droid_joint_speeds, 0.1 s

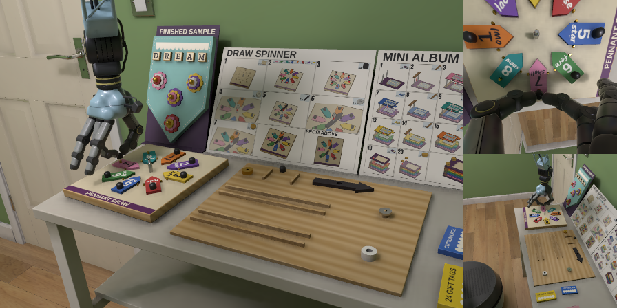R joints 7 77 21 85 -43 29 -126, 730 100 54, -6 2 -100, -96 28 6, 8, tips 0 -18 158, 30 111 167, 0 13 161, -30 111 167. Torso joints 817. Camera -135 -589 495, 84 36 -40, 36 -93 -8

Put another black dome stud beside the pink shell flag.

[0.00, 0.04, 0.00, -0.04, 0.00, 0.00, -0.01, 1.00, 0.000, 0.000, 0.000, 0.000, 0.000, 0.000, 0.000, 0.000, 0.000, 0.000, 0.000, 0.000, 0.000]
